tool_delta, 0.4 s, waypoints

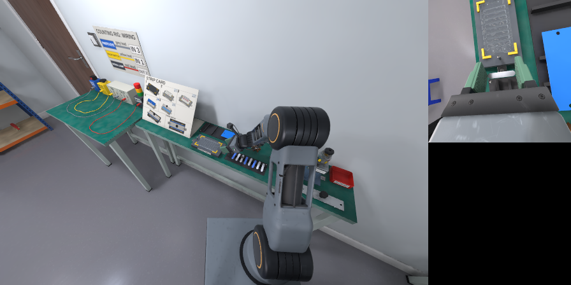R 65 601 517, -65 67 36, 48 0 88, 54. Base. Camera 667, 0 74 67, 100 0 0

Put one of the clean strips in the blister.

R582500576501500499498 B500500500
